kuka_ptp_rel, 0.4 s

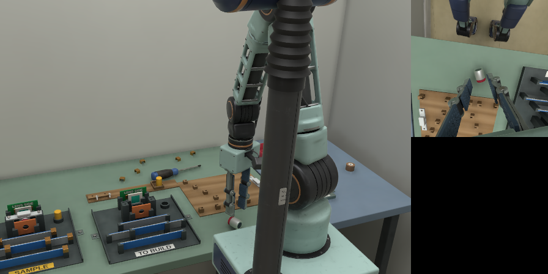R joints -19 11 -19 144 8 25 -30, 309 2 73, 0 0 -100, -39 92 0, 38. Torso joints 382. Base. Camera -694 529 803, 83 -36 -43, -38 -92 3

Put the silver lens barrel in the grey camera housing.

PTP_REL {A1 1.42, A2 2.62, A3 1.35, A4 0.35, A5 2.35, A6 -2.83, A7 -2.26}
